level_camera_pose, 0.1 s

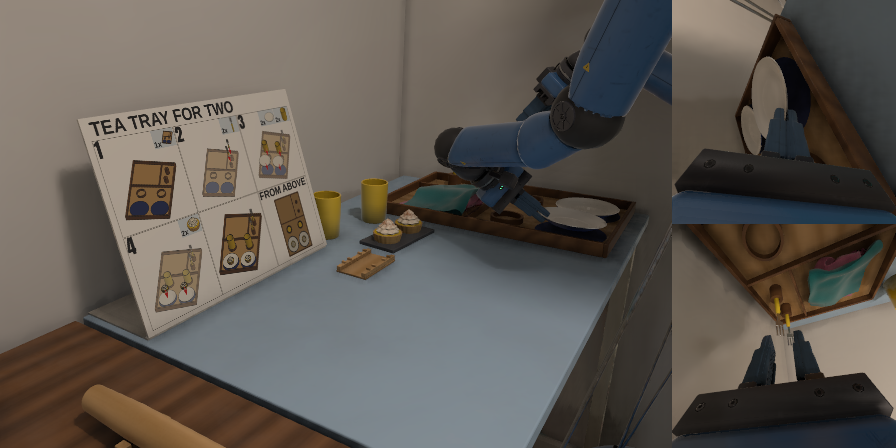R 428 210 1307, -45 77 46, -72 0 -70, 26. L 406 363 1103, 81 59 1, -59 81 -1, 3. Base. Camera 411, 0 33 94, 100 0 0
R607552577455577546428500430026 L601591526581559501441581499003 B500500500

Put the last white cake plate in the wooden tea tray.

L602593526581559501441581500017
